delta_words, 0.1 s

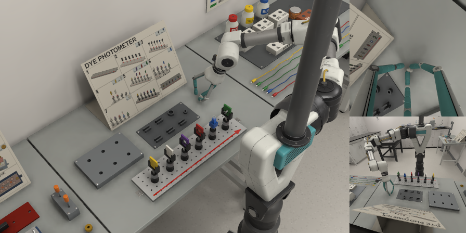R 104 1389 1360, -33 93 18, 81 37 -46, 16, tips 0 -18 199, 11 6 198, -12 6 198. Base. Camera 1406, 0 75 67, 100 0 0

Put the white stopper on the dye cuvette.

R left 1 down 3 near 1 tipnear 6 tipright 11 close 3t500500500i498499499m503500499 B500500500
